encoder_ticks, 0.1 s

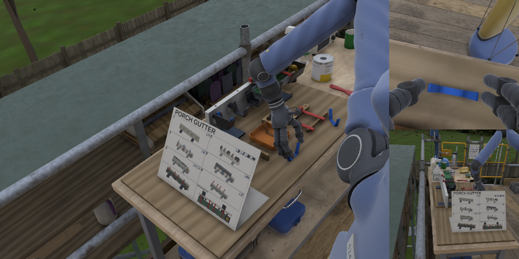R joints 28 120 -65 118 -69 28 33, 177 -722 78, -35 29 -89, 53 84 7, 89, tips 0 -57 177, 15 55 178, -15 55 178. Torso joints 691. Base. Camera 348 389 1050, 15 -78 -61, -99 -9 -13
2362,3411,1310,3388,1260,2366,2424,89,0,-57,177,15,55,178,-15,55,178,691,0,0,2048

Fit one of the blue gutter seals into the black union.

2362,3411,1311,3388,1260,2365,2424,79,0,-52,177,15,50,178,-15,51,178,691,0,0,2048
